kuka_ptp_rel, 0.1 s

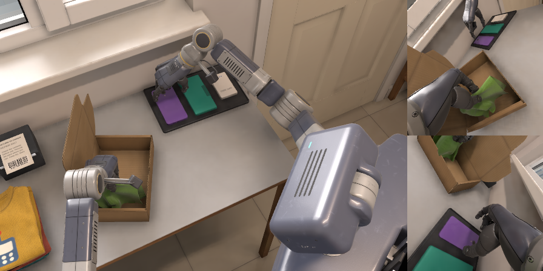R joints 41 66 -44 58 71 -83 -62, 631 -306 86, 16 -7 -98, 50 86 1, 52, tips 16 1 124, 15 92 125, 6 44 74, -10 40 66, -21 39 59. L joints 29 80 -77 83 80 -65 -4, 552 32 108, 0 1 -100, -58 81 1, 0, tips 15 -37 125, 21 -51 126, 9 -51 126, -13 -48 122, -27 -49 109. Torso joints 469. Base. Camera 42 340 1142, 33 -46 -83, -81 -58 0

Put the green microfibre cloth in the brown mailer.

R: PTP_REL {A1 0.00, A2 0.00, A3 -0.01, A4 0.05, A5 -0.01, A6 -0.01, A7 0.05}
R: GRIP(52.3)
L: PTP_REL {A1 -1.80, A2 -0.60, A3 -0.31, A4 -2.27, A5 -0.23, A6 0.49, A7 -0.65}
